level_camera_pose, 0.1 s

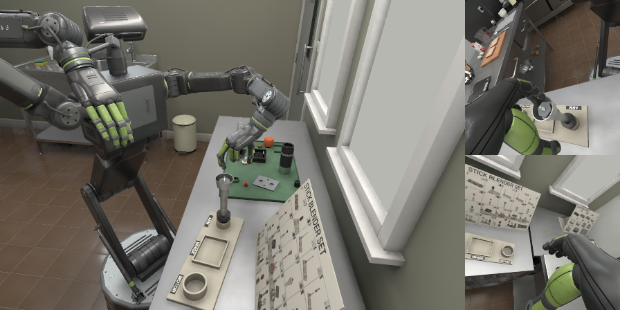R -264 279 564, 0 100 0, 78 0 -63, 96, tips 15 -12 123, 21 106 124, 4 106 125, -13 107 122, -28 104 102. L 30 466 742, 0 100 0, 96 0 30, 72, tips 15 -5 124, 23 -92 125, 6 -93 125, -10 -40 66, -22 -39 59. Base. Camera 721, 2 51 86, 100 -3 0
R434570391500600500578500437096t500500500i500500500m500500500r500500500l500500500 L508616436500600500596500530072t500500500i500500500m500500500r500500500l500500500 B500500500

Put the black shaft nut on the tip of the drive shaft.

L517619444502600498591499541048t500485500i501513500m500512500
